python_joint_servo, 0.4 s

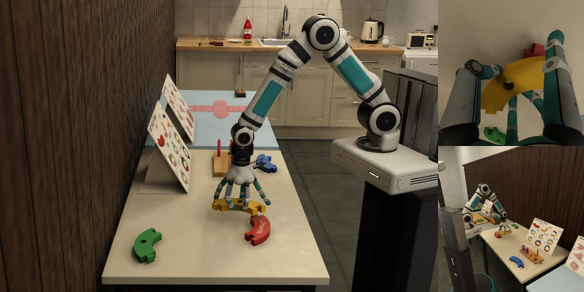R joints 17 33 117 -1 30 -70, 501 -137 868, 0 0 -100, 59 81 -1, 50, tips 0 -38 146, 95 -31 143, 14 27 145, -15 27 145, -89 -29 145. Torso joints 711. Base. Camera 1224 1312 1661, -38 -86 -34, -92 40 2
arm.servo_j([0.301, 0.580, 2.042, -0.010, 0.520, -1.228])
arm.gripper.move(0.050)
arm.move_thumb(0.000, -0.038, 0.146)
arm.move_index(0.095, -0.031, 0.143)
arm.move_middle(0.014, 0.027, 0.145)
arm.move_ring(-0.015, 0.027, 0.145)
arm.move_little(-0.089, -0.029, 0.145)
torso.move(0.711)
base.move(0.000, 0.000, 0.000)

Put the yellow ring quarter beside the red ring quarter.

arm.servo_j([0.312, 0.582, 2.042, -0.010, 0.518, -1.239])
arm.gripper.move(0.035)
arm.move_thumb(0.000, -0.003, 0.128)
arm.move_index(0.099, -0.032, 0.140)
arm.move_middle(0.027, 0.000, 0.136)
arm.move_ring(-0.028, 0.001, 0.136)
